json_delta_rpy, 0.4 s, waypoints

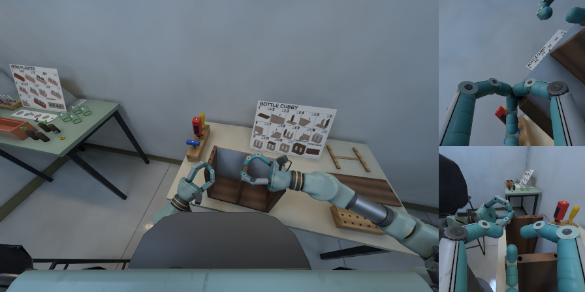R 369 -79 296, 32 93 -15, 79 -35 -49, 30, tips 0 -23 133, 20 11 133, -20 12 133. L 415 45 266, 76 -56 33, -45 -82 -35, 4, tips 0 11 132, 9 -4 131, -8 -4 132. Base. Head 0 49. Camera 100 -1 729, 66 0 -75, 0 -100 0

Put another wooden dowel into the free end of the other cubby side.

{"right": {"position": {"x": 0.6, "y": -0.4, "z": -0.3}, "thumb": {"thumb_x": 0.0, "thumb_y": 0.3, "thumb_z": 0.0}, "index": {"index_x": -0.2, "index_y": 0.0, "index_z": -0.3}, "middle": {"middle_x": 0.5, "middle_y": 0.3, "middle_z": 0.2}}, "left": {"position": {"x": 1.0, "y": 0.1, "z": -1.3}, "rotation": {"roll": 0.3, "pitch": 0.4, "yaw": 0.0}, "grip": 0.00, "thumb": {"thumb_x": 0.0, "thumb_y": 1.1, "thumb_z": 0.0}, "index": {"index_x": 1.0, "index_y": 0.1, "index_z": 0.0}, "middle": {"middle_x": -1.0, "middle_y": 0.0, "middle_z": 0.0}}}
